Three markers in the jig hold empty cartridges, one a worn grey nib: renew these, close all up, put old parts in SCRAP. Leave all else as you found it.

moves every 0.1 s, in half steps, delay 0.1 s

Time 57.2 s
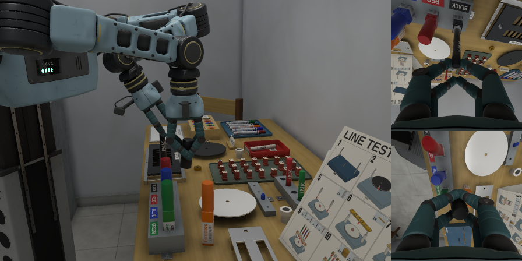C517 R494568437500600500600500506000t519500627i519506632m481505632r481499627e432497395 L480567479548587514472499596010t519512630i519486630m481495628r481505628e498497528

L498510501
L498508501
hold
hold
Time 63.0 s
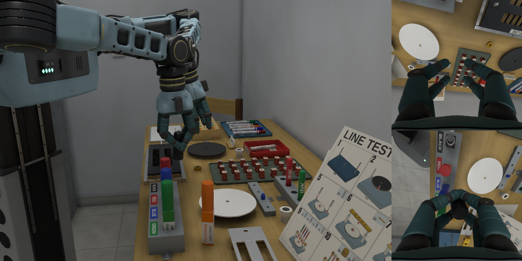C517 R487568454505600503593494535000t519500627i519506632m481505632r481499627e433497398 L507569500517598505472500596026t519521631i519479631m481480631r481520631e489499571

R458498590507450492500 L596490575490500533500
R457498592507450492500 L576490559492500525500
R456500589506450494500 L545494537
R457508585504454493500
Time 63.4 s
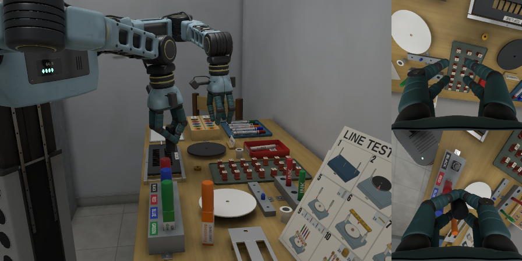C517 R481568468508599508580489558000t519500627i519506632m481505632r481499627e435497402 L520568510501600500472500596026t519521631i519479631m481480631r481520631e485501578

R467530567504464493500
R475554549504474495500
R484568526 L498498499
R492564512
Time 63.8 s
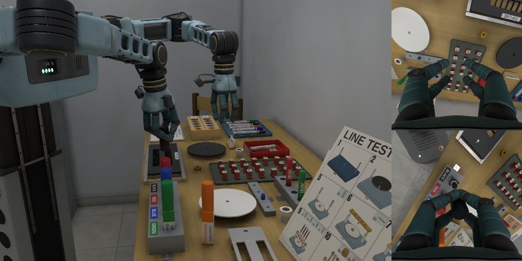C517 R477575478509599510569486571000t519500627i519506632m481505632r481499626e437501406 L521568511500600500472500596026t519521631i519479631m481480631r481520631e485501578

R495544503
R496524499
hold
hold
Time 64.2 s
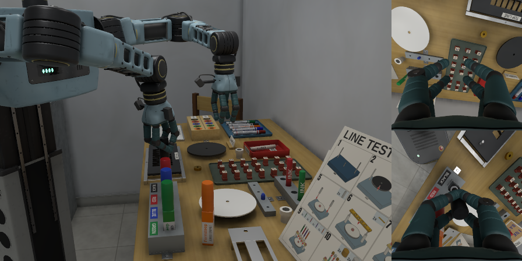C517 R477580478509599511569486571000t519500627i519506632m481505632r481499626e438504407 L521568511500600500472500596026t519521631i519479631m481480631r481520631e485501578

hold
hold
R498512499498500499500e503498509
R500524500
R500532500
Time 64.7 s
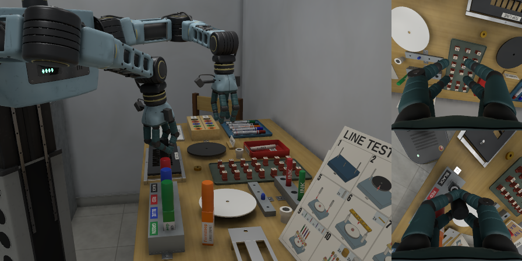C517 R477582478509599510569486571000t519500627i519506632m481505632r481499626e438504407 L521568511500600500472500596026t519521631i519479631m481480631r481520631e485501578

R500532500498500499500
R498528499
R496524499
hold
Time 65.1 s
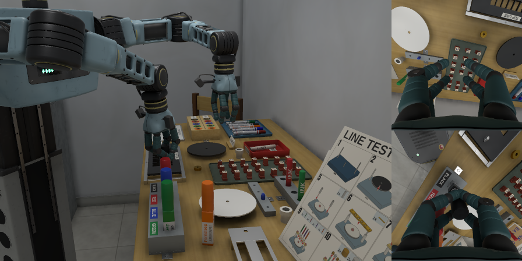C517 R477587478509599510569487572000t519500627i519506632m481505632r481499626e439506409 L521568511500600500472500596026t519521631i519479631m481480631r481520631e485501578

R496508499
hold
hold
R498502499498500501500
R498502499494500505500
